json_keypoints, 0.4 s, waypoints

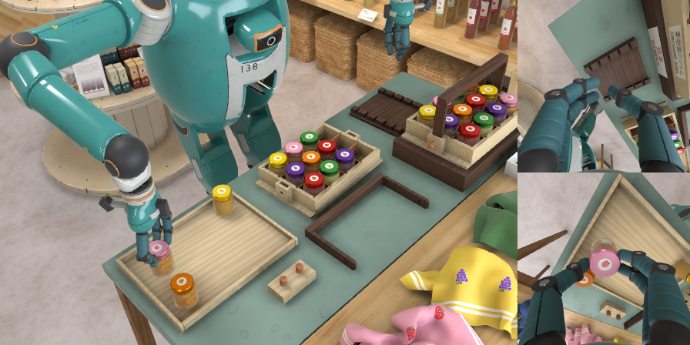R 409 -516 907, -1 3 -100, -62 78 3, 38, tips 0 -28 145, 12 28 147, -12 27 146. L 341 296 962, -1 0 -100, 87 -50 -1, 12, tips 0 15 146, 12 -14 147, -12 -14 146. Base. Camera 1131 -807 1711, -60 46 -65, 66 74 -8
{"right": {"points": [410.6, -519.5, 1027.0, 427.0, -538.9, 906.2, 390.9, -493.8, 907.9], "thumb": [0.0, -27.6, 144.9], "index": [11.5, 27.6, 146.7], "middle": [-11.5, 27.0, 146.5]}, "left": {"points": [341.8, 295.6, 1081.6, 354.3, 287.8, 961.5, 326.9, 303.6, 961.8], "thumb": [0.0, 15.0, 145.8], "index": [11.5, -13.6, 146.6], "middle": [-11.5, -13.8, 146.2]}, "base": [0.0, 0.0, 0.000]}

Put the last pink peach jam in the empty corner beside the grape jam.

{"right": {"points": [420.5, -447.1, 1073.8, 429.5, -462.1, 953.2, 402.1, -429.1, 954.6], "thumb": [0.0, -0.4, 133.9], "index": [11.5, 4.6, 139.7], "middle": [-11.5, 5.6, 139.9]}, "left": {"points": [341.7, 295.9, 1081.4, 354.2, 288.0, 961.3, 326.7, 303.8, 961.6], "thumb": [0.0, 14.9, 145.9], "index": [11.5, -12.9, 146.6], "middle": [-11.5, -13.1, 146.2]}}
